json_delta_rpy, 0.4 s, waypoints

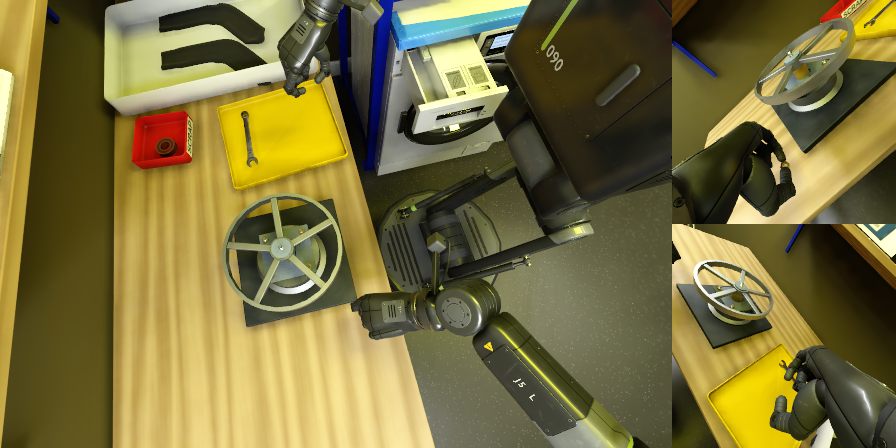R 384 -252 190, 0 0 -100, 91 42 0, 13, tips 17 27 106, 18 67 108, 6 44 74, -10 40 66, -21 39 60. L 364 200 60, 8 -1 -100, -98 16 -8, 3, tips 18 -34 106, 18 -57 107, 6 -45 62, -10 -42 56, -22 -41 51. Base. Camera 412 222 710, -2 -31 -95, -97 23 -6

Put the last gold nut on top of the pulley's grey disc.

{"right": {"position": {"x": 0.1, "y": 0.0, "z": 0.0}, "thumb": {"thumb_x": -0.1, "thumb_y": 0.0, "thumb_z": 0.0}, "index": {"index_x": 0.0, "index_y": 0.0, "index_z": -0.1}, "middle": {"middle_x": 0.0, "middle_y": 0.0, "middle_z": 0.1}, "little": {"little_x": 0.3, "little_y": 0.0, "little_z": -0.4}}, "left": {"position": {"x": 4.9, "y": -5.0, "z": 76.0}, "rotation": {"roll": -0.3, "pitch": 0.3, "yaw": -2.5}, "grip": 0.00, "thumb": {"thumb_x": 0.2, "thumb_y": -3.9, "thumb_z": -2.0}, "index": {"index_x": 0.4, "index_y": 4.0, "index_z": -1.9}, "middle": {"middle_x": 0.0, "middle_y": 0.0, "middle_z": -0.1}, "ring": {"ring_x": -0.5, "ring_y": 0.5, "ring_z": 0.5}, "little": {"little_x": 0.4, "little_y": 0.0, "little_z": 0.0}}}
